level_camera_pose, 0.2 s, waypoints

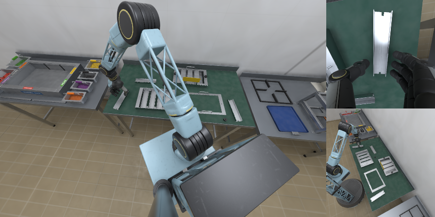R -379 771 622, 0 100 0, -96 0 29, 59, tips 0 -43 175, 30 40 178, 0 40 178, -30 40 178. Base. Camera 837, 0 86 51, 100 0 0
R405693405500600500404500529059t500500500i500500500m500500500r500500500 B500500500

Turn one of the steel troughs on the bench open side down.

R406693406500600500404500529060i500501500
